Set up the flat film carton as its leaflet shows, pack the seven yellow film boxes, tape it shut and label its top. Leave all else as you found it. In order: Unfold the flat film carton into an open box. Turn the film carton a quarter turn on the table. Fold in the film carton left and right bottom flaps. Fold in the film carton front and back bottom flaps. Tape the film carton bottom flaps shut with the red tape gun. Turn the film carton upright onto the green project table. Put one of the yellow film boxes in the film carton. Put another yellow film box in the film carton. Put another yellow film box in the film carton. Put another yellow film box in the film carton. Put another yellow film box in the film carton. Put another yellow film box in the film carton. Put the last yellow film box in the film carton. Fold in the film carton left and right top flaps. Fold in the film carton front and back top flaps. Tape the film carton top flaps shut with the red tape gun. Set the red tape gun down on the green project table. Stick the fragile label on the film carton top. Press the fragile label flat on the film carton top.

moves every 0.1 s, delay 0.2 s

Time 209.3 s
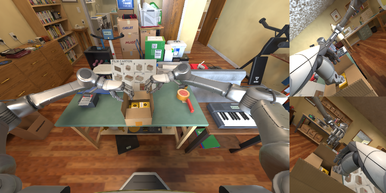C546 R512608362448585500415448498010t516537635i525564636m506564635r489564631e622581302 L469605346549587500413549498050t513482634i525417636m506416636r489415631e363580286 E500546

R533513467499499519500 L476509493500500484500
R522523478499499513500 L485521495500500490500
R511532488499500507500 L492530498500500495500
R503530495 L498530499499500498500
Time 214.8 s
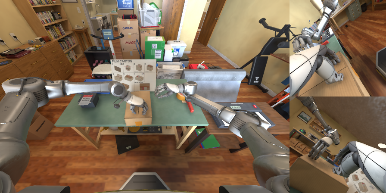C546 R529624371429571498429429498022t515531634i525570636m506570635r489570631e616595299 L489636343501600499400501497040t515475633i525419635m506418635r489415631e387564317 E500546

R556513511501500479500 Li500498500
R556513511501500478500
R555512510500500478500
R554513510500500479500
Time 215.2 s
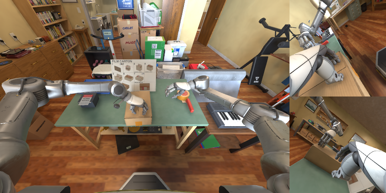C546 R553630376452587499413452497044t514521635i525581636m506581635r489582631e622583301 L489636343500600499400500497040t514475633i525419635m506418635r489415631e387564317 E500546

R556514511501500479500
R555514511501500479500
R551512510501501479500 Lt499506501
R539509507500501483500
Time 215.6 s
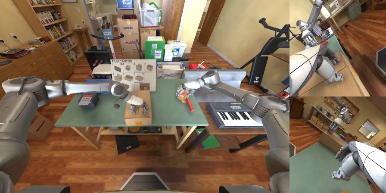C546 R577636380479598500402479497045t514520635i525581636m506581635r489582631e623574304 L489636343500600499400500497040t514475633i525419635m506418635r489415631e387564317 E500546

R527506505500500488500
R513503502
R503501500501500497500
hold
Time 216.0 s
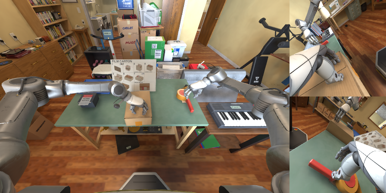C546 R594640383499600500400499498045t513520635i525581636m506581635r489582631e621571306 L489636343500600499400500497040t514475633i525419635m506418635r489415631e387564317 E500546

hold
hold
R499499500
R499504500
R498513500500501500500
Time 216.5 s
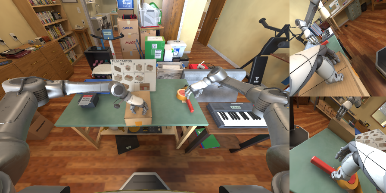C546 R594641383500600500400500498045t513520635i525581636m506581635r489582631e622571306 L489636343500600499400500497040t514475633i525419635m506418635r489415631e387564317 E500546

R497524499
R497531499500502500500
R497532499
R498527500
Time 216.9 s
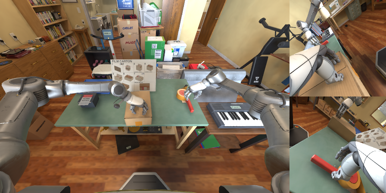C546 R594648384500600500400500499045t513520635i525581636m506581635r489582631e619576306 L489636343500600499400500497040t514475633i525419635m506418635r489415631e387564317 E500546

R499521499
R499516499
R498510499
hold
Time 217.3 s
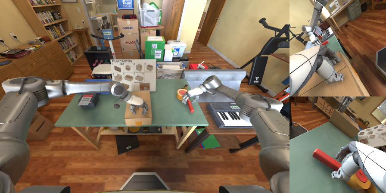C546 R594659384500600500400500501045t513520635i525581636m506581635r489582631e614582308 L489636343500600499400500497040t514475633i525419635m506418635r489415631e387564317 E500546

hold
hold
Rt501506500i500496500m500496500r500497500
R499499499t501507500i500494500m500495500r500495500
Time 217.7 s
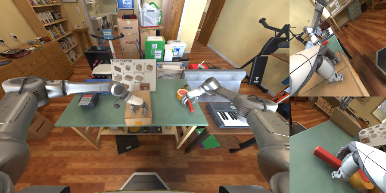C546 R593661384500600500400500501045t513520635i525581636m506581635r489582631e614583308 L489636343500600499400500497040t514475633i525419635m506418635r489415631e387564317 E500546

Rt501507500i500494500m500495500
Rt501506500i500494500m500495500r500495500
Rt501505500i500494500m500495500r500496500
Rt501505500i500494500m500495500r500496500
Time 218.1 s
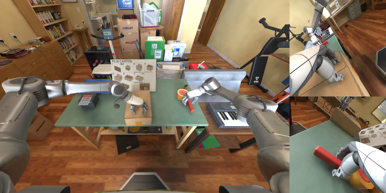C546 R593661384500600500400500501031t515528635i525574636m506575635r489577631e614583308 L489636343500600499400500497040t514475633i525419635m506418635r489415631e387564317 E500546

Rt500500499i500494500m500495500r500496500
Rt500499500i500494500m500495500r500496500
Ri500494500m500495500r500496500
Ri500499499m500495500r500496500
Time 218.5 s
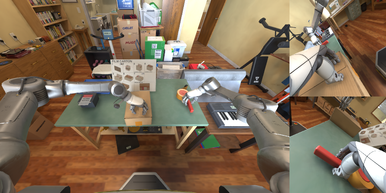C546 R593661384500600500400500501022t515530634i525567636m506569635r489571631e614583308 L489636343500600499400500497040t514475633i525419635m506418635r489415631e387564317 E500546

Rm500495500r500496500
Rm500495500r500496500
Rt501511498i499493499m500498499r500494500
Rt503528491i498484495m500494496r500493500
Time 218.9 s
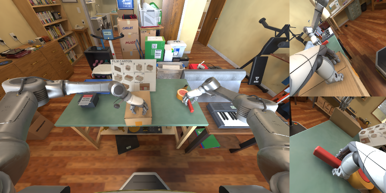C546 R593661384500600500400500501021t515528635i525566635m506564636r489566631e614583308 L489636343500600499400500497040t514475633i525419635m506418635r489415631e387564317 E500546

Rt505542482i497477491m500489494
Rt506544478i497476489m499487493r500492497
Rt506544479i496476489m499486494r500491496
Rt506544479i497475489
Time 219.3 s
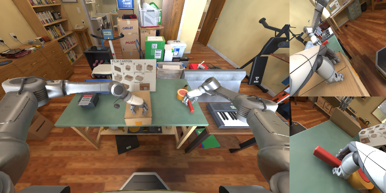C546 R593661384500600500400500500016t515532634i524563635m507564635r489564632e614583308 L489636343500600499400500497040t514475633i525419635m506418635r489415631e387564317 E500546

Rt505543479i502473488r500494497
Rt505543479m500487494r500494498
Rt505544479i498474488
Rt505544479
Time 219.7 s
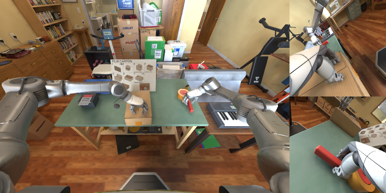C546 R593661384500600500400500501016t515532634i523564635m506563635r488563631e614583308 L489636343500600499400500497040t514475633i525419635m506418635r489415631e387564317 E500546

Rt505544479
R498499499t505544479
R497499499t505544479
Rt504544479
Rt504544479r501493497
Rt504544479
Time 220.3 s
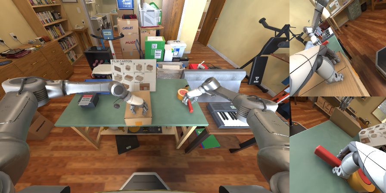C546 R593661384500600500400500501016t515532634i522564635m507563635r489562631e614583308 L489636343500600499400500497040t514475633i525419635m506418635r489415631e387564317 E500546

R498498499t504544479
R494495498498502500500t504543479r500493497
R488490497495504500500t504543479
R479483495492508501500t504543479
R472476495490511502500t503543479
R467472496487513502500t503543480
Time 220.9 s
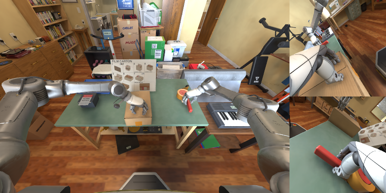C546 R590659383500600495400500505015t516532634i522564636m507564635r489563632e615581308 L489636343500600499400500497040t514475633i525419635m506418635r489415631e387564317 E500546

R464470497486514503500t503543480
R463469501485516505500t503543480
R464469504484517506500t503543479
R467469508483518508500t503542480
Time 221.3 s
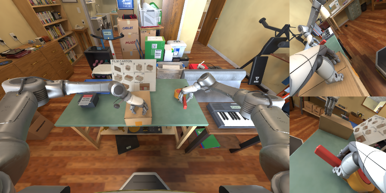C546 R576648381495597477403500524015t516532634i522564636m507564636r489563632e615576310 L489636343500600499400500497040t514475633i525419635m506418635r489415631e387564317 E500546

R471470511484518509500t503542480
R475472513485518509500t502542480
R477474515486517510500t502542480
R479475515486517511500t502542480
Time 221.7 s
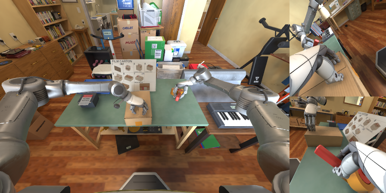C546 R563635384476588458412499548015t516532634i522564636m507564636r489563632e610575314 L489636343500600499400500497040t514475633i525419635m506418635r489415631e387564317 E500546

R481475515487518511500t502542480
R486477515487518511500t502542480
R491480514488518513500t502542480
R496483514490518514500t502542480
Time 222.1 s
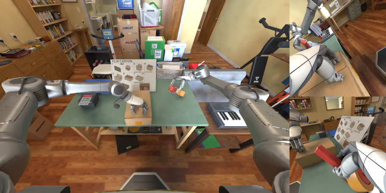C546 R554625391452573451427499569015t516532634i522564636m507564636r489563632e605576316 L489636343500600499400500497040t514475633i525419635m506418635r489415631e387564316 E500546

R500484513491518514500t502542480
R502485513491518515500t501542480
R503487511491518515500t501542480
R505489508493518516500t501542480
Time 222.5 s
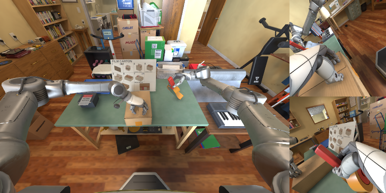C546 R552617397428553456447499585016t516532634i522564636m507564636r489563632e607581314 L489636343500600499400500497040t514475633i525419635m506418635r489415631e387564316 E500546

R507491505494518516500t501542480
R510494501495518517500t501542480i499473487m499487494
R511495498496517517500t501542480
R504494497498515516500t501542480
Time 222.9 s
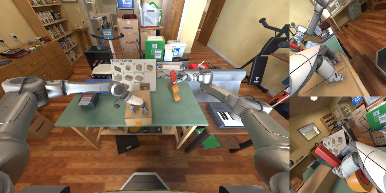C546 R554613402409530472470499595016t516532634i522564636m507564636r489563632e614588305 L489636343500600499400500497040t514475633i525419635m506418635r489415631e387564316 E500546

R492491499501513513500t501542480i498474488
R475487501504509510500t501542480
R461483502507506507500t500542480
R453482506508503505500t500543480i497476489
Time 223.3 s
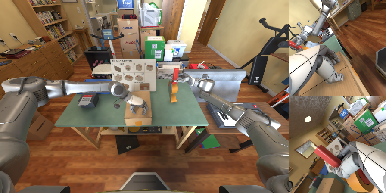C546 R554609402401510491490497599016t515532634i524564636m506564636r489563631e616598296 L489636343500600499400500497040t514475634i525419635m506418635r489415631e386564317 E500546

R452484510508502503500t500543480m499488494
R455489517t500543480i498474488
R459493522503501501500t500542480i502470486
R463495525t500543480i501470485m501490495r500496499
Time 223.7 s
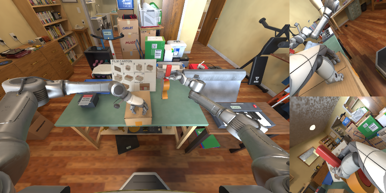C546 R536603406400504496495486599015t515532634i518564635m505563635r489560630e606603301 L489636343500600499400500497040t514475634i525419635m506418635r489415631e387564317 E500546

R466497523t500543480i498475488r500494498
R474497518t500544479i497477489
R483497512t500544479i496478490m499489495r500492497
R492498505t500543479i497477489
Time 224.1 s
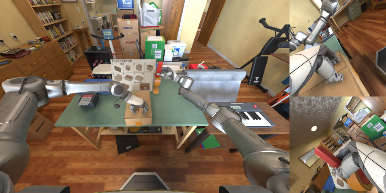C546 R522602416400503496495485599016t515531634i525563635m506563635r489562632e593602310 L489636343500600499400500497040t514475633i525419635m506418635r489415631e387564316 E500546

Rt500543480i497476489
Rt500544479i496478490
Rt500544479m500490495
R499498499500500499500t500544479i494481491
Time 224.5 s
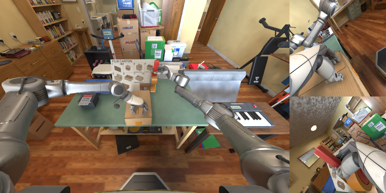C546 R519602419400503496496485599016t515531634i527562635m505563635r489562632e590601312 L489636343500600499400500497040t514475633i525418635m506417635r489415631e387564316 E500546

R492498499501500496500t500544479i493482492
R483498498501501494500t500544479i494481491 L498506499
R469498497501501494500t500543479i495476489
R459499496t500543480 L498507499
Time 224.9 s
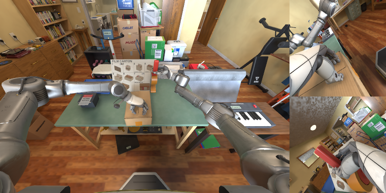C546 R517602419400506496495485599016t515531634i526564636m505563635r489561631e590600312 L489636343500600499400500497040t514475633i525418635m506417635r489415631e387564316 E500546

R457499496t500543480i494479491
R461499495t500544480i493481492m500490496 L498508499
R465499494t500544480r499491496
R468498493499500500500t500544480i494478490
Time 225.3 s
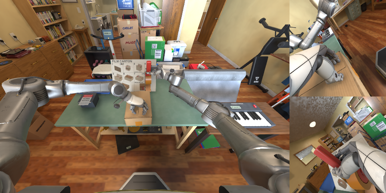C546 R501602418401510497495485599016t515531634i528562635m506563635r489562632e584601314 L489636343500600499400500497041t515474633i525418635m506417635r489415631e387564317 E500546

R475499493495500500500t500543480i494477489m500490495r500492496
R483498493491500499500t500544480i493478490
R493498493486500499500t500545480i491484493
R499498492483500499500t501545479i492482492m500491496r500492496
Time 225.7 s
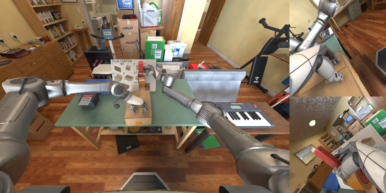C546 R489602415401510497496490599015t515530634i532560634m506562635r488563632e581601316 L489636343500600499400500497041t515474633i525418635m506417635r489415631e387564317 E500546

R502498492481500499500t500544479i496476488r500493497e524461513
R502498492479500498500t500543480i495477489m500489495e523452515
R502498492479500498500t500543480i495479490e518450515
R502497492481500498500t500544479r500487494e513453513
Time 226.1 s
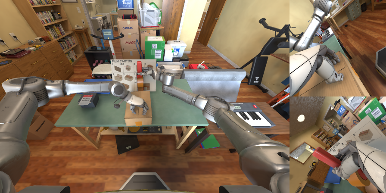C546 R488602413401510494495513599016t515531634i526561635m507565636r488567632e590588319 L489637343500600499400500497041t515474633i525418635m506417635r489415631e387564317 E500546

R500492493486500499500t500545479i501477489e508459511
R499486494491500499500t501546479
R497481494t500546479i500480490m498487494r499485494
R497479494497499499500t500546479i498484493
